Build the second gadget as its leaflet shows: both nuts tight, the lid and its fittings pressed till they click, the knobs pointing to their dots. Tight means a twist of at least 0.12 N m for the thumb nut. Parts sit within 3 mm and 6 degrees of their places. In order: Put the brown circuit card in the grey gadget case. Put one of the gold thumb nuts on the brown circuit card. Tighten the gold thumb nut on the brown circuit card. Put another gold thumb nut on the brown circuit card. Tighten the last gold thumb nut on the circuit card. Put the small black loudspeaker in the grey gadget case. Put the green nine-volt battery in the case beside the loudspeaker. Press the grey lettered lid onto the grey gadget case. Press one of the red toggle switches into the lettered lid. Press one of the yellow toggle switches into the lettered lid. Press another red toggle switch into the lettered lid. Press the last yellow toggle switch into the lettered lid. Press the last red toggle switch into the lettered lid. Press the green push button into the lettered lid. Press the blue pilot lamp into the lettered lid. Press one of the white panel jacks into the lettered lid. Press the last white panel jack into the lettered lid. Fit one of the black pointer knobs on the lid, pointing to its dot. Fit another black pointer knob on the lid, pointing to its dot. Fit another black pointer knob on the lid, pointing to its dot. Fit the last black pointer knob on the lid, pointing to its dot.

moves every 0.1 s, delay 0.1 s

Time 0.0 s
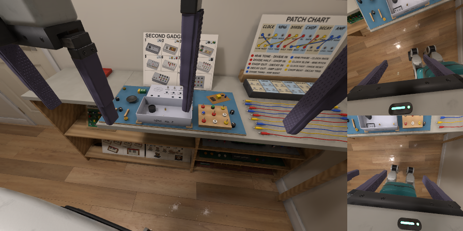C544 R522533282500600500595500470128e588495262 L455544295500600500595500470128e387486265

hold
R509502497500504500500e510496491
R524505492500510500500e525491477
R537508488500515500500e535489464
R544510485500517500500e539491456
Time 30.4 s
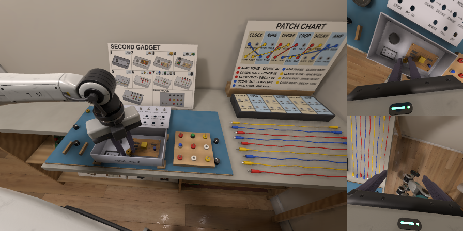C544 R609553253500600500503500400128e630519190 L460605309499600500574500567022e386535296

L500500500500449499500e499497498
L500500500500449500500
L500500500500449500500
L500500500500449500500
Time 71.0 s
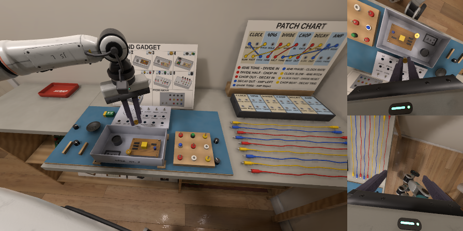C544 R609553253500600500503500400128e630519190 L469592330499600501418500443016e399527305

L544501478500461499500e532493517
L536508482499467499500e526495513
L523520489499479499500
L512522495500489499500
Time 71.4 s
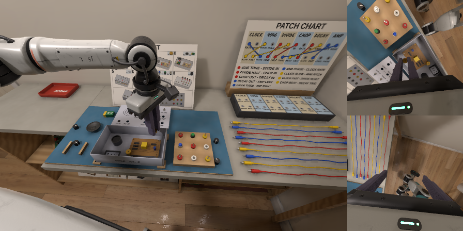C544 R609553253500600500503500400128e630519190 L485597323499600500452500412016e411526312

L504514498
hold
L499501500
hold
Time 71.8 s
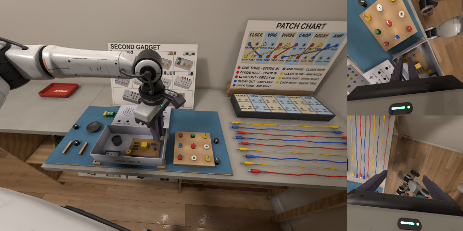C544 R609553253500600500503500400128e630519190 L486600322500600500456500410016e411527312

L500500500
hold
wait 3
L501504500500484500500
L501507500500471500500
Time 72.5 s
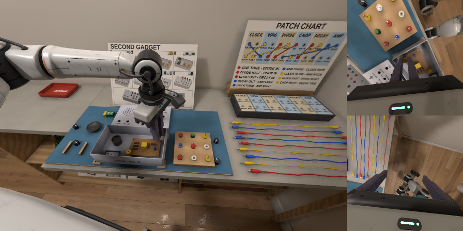C544 R609553253500600500503500400128e630519190 L486600322500600500458500409016e411527312

L500508500500479500500
L500508500
L500508500
L500507500
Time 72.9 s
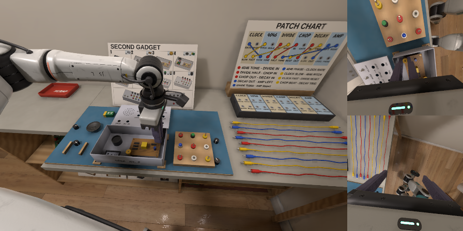C544 R609553253500600500503500400128e630519190 L486604322500600500482500402016e412529312

L500504500
hold
hold
L500502500500523500500
L500502500500546500500
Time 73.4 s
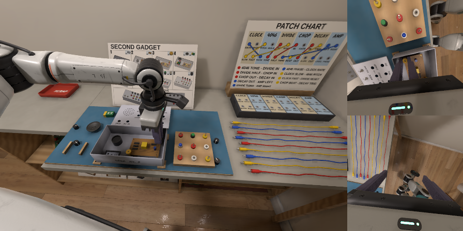C544 R609553253500600500503500400128e630519190 L486605322500600500482500402016e412529312

L500502500500554500500e500500500
L500502500500555500500
L500502500500556500500
L500502500500556500500
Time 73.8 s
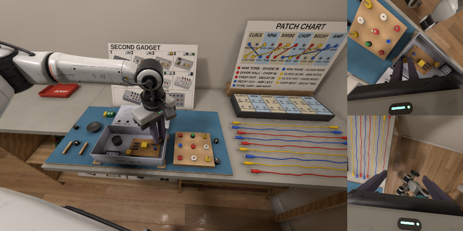C544 R609553253500600500503500400128e630520190 L486605322500600501414500449016e412530313

L500502500500555500500
L500502500500555500500e501499500
L500502500500555500500
L500502500500556500500
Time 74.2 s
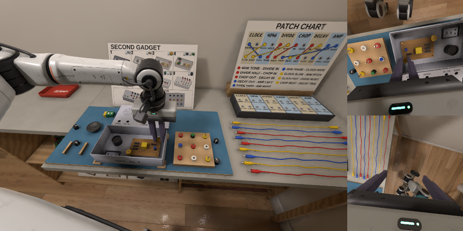C544 R609553253500600500503500400128e630520190 L486605322500600500404500529016e412530313

L500502500500556500500
L500502500500555500500
L500502500500555500500e500500500
L500502500500556500500
